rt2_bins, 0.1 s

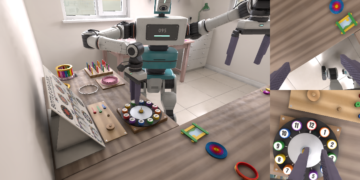R 493 -172 100, 0 0 -100, -84 -54 0, 30. L 520 301 315, 0 0 -100, 9 -100 0, 128. Base. Camera 1171 -182 537, -87 1 -49, 1 100 1

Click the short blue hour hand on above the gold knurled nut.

0 121 107 127 127 128 168 196 128 128 128 128 128 128 0 128 128 128
